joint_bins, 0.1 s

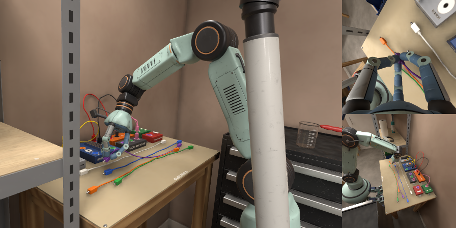R joints 3 11 100 33 71 57, 425 106 73, -13 52 -85, 22 -82 -53, 6, tips 0 -7 143, 12 4 145, -13 4 146. Torso joints 127. Base. Camera -112 595 356, 53 -83 -19, -83 -55 8

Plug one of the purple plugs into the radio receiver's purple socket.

126 129 120 110 132 122 0 128 128 128 128 128 128 128 128 128 128 128 128 128
